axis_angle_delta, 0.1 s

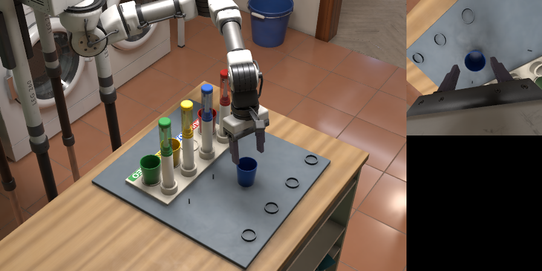R 784 5 118, 15 -5 -99, -35 -94 0, 69. Base. Camera 1347 -955 1151, -45 61 -66, 81 59 -1

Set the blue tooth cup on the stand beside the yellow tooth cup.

position: 0.0 -0.1 -3.0; rotation: 0.11 0.82 -0.56 0.1
base: 0.0 0.0 0.0
